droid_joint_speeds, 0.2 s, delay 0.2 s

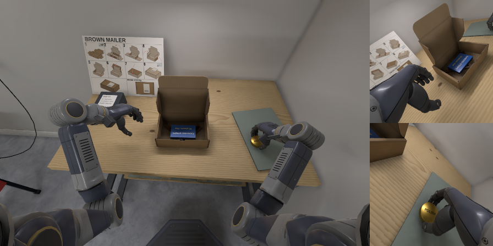R joints -6 17 40 101 14 -86 -41, 472 -323 879, 0 0 -100, 99 14 0, 50, tips 15 14 124, 24 79 126, 6 79 125, -10 41 57, -22 41 52. L joints 15 23 4 107 35 -101 -25, 480 199 976, 0 -23 -97, -90 43 -10, 53, tips 15 -13 125, 21 -81 126, 4 -81 125, -12 -81 122, -28 -84 109. Torso joints 619. Base. Head 0 52. Camera 108 0 1473, 61 0 -79, 0 -100 0

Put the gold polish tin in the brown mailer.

[0.09, 0.34, -0.11, 0.27, -0.18, -0.55, 0.09, 0.64, 0.000, 0.000, 0.000, 0.000, 0.000, 0.000, 0.000, 0.000, 0.000, 0.000, 0.000, 0.000, 0.000, 0.000, 0.000, 0.00, 0.00, 0.00, 0.00, 0.00, 0.00, 0.00, 0.45, 0.000, 0.000, 0.000, 0.000, 0.000, 0.000, 0.000, 0.000, 0.000, 0.000, 0.000, 0.000, 0.000, 0.000, 0.000, 0.000, 0.000, 0.000, 0.00, 0.00, 0.00]
